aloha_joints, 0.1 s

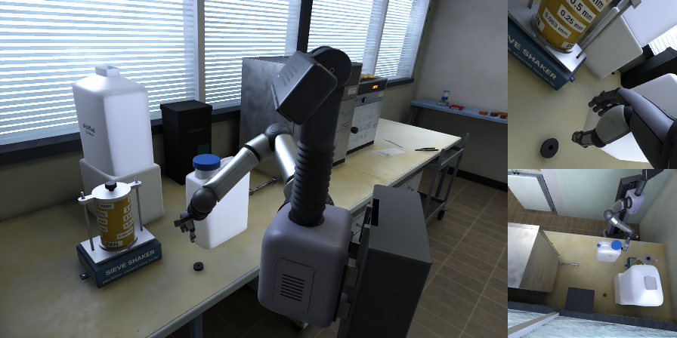R joints 128 54 33 127 -127 -69 114, 456 -220 125, 0 -1 -100, 82 -57 1, 50, tips 12 8 105, 18 70 105, 3 71 105, -11 71 102. Torso joints 740. Base. Camera -29 535 769, 31 -86 -41, -93 -36 5
[2.237, 0.949, 0.578, 2.222, -2.213, -1.202, 1.997, 0.62, 0.012, 0.008, 0.105, 0.018, 0.070, 0.105, 0.003, 0.071, 0.105, -0.011, 0.071, 0.102, 0.740, 0.000, 0.000, 0.000]

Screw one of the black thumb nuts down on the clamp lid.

[2.056, 0.869, 0.579, 2.231, -2.297, -1.278, 2.307, 0.62, 0.012, 0.008, 0.105, 0.018, 0.071, 0.105, 0.003, 0.071, 0.105, -0.011, 0.070, 0.102, 0.740, 0.000, 0.000, 0.000]
